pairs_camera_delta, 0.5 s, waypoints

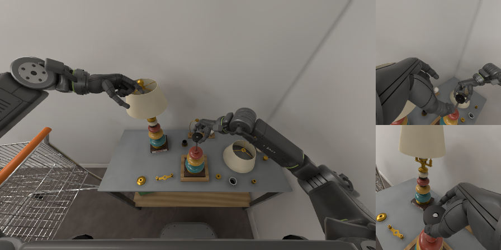R 40 48 534, -49 72 49, -39 -69 61, 28, tips 13 11 104, 12 65 105, 5 38 53, -8 36 47, -18 35 43. L -163 -83 380, 75 61 27, -40 73 -55, 39, tips 13 -4 105, 12 -74 105, 6 -36 62, -8 -34 55, -18 -33 50. Base. Head 0 48. Camera 755, 0 -67 -74

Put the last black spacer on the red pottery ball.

R: position x=+0 y=+51 z=+56 grip=-15 thumb thumb_x=-1 thumb_y=+9 thumb_z=-1 index index_x=+1 index_y=-10 index_z=-1 middle middle_x=+0 middle_y=+0 middle_z=+0 ring ring_x=-1 ring_y=+0 ring_z=+0 little little_x=+1 little_y=-1 little_z=+1 | L: position x=+0 y=+0 z=+0 grip=+1 thumb thumb_x=+0 thumb_y=+0 thumb_z=+0 index index_x=+0 index_y=+0 index_z=+0 middle middle_x=+0 middle_y=-1 middle_z=-1 ring ring_x=+0 ring_y=+0 ring_z=+0 little little_x=+0 little_y=+0 little_z=+0 | base forward=+0 left=+0 turn_left=+0.0
